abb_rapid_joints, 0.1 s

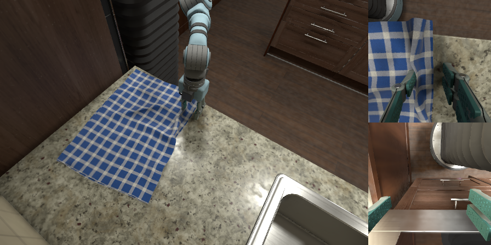R joints -16 13 125 13 -108 8, 222 -252 876, 0 0 -100, 0 100 0, 120. L joints 31 48 49 39 -90 -23, 367 562 935, 0 0 -100, -10 99 0, 46. Torso joints 470. Camera 747 768 1527, -46 -28 -85, -57 82 3
T_ROB_R: MoveAbsJ [-15.9,13.1,125.2,13.3,-108.4,7.9], vmax, fine, tool0;
T_ROB_R: g_MoveTo 120.0;
T_ROB_L: MoveAbsJ [31.4,47.7,48.6,39.0,-90.4,-23.4], vmax, fine, tool0;
T_ROB_L: g_MoveTo 45.8;
Set_torso [469.9];

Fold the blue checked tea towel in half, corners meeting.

T_ROB_R: MoveAbsJ [-15.9,13.1,125.2,13.3,-108.5,7.9], vmax, fine, tool0;
T_ROB_L: MoveAbsJ [35.0,47.8,42.2,37.0,-88.4,-27.4], vmax, fine, tool0;
